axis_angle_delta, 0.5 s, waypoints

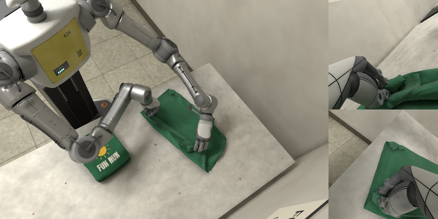R 431 133 30, -15 -34 -93, 38 85 -37, 0, tips 20 56 130, 27 64 137, 5 58 134, -11 54 132. L 761 129 33, 20 -37 -91, -42 80 -42, 0, tips 19 -50 132, 27 -63 136, 7 -61 135, -11 -54 132. Base. Camera 817 -301 1165, -25 39 -89, 81 58 3

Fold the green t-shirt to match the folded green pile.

right position: -0.1 -0.3 0.2; rotation: 0.37 -0.88 -0.31 2.3; thumb: 0.3 2.5 -1.6; index: -0.6 -2.8 -1.3; middle: 0.1 -0.8 -0.5; ring: 0.0 0.1 0.0
left position: -0.1 -0.8 0.5; rotation: 0.77 0.32 0.55 0.7; thumb: 0.4 -3.2 -1.8; index: -0.7 2.6 -1.3; middle: -0.1 1.2 -0.6; ring: 0.0 0.0 0.0
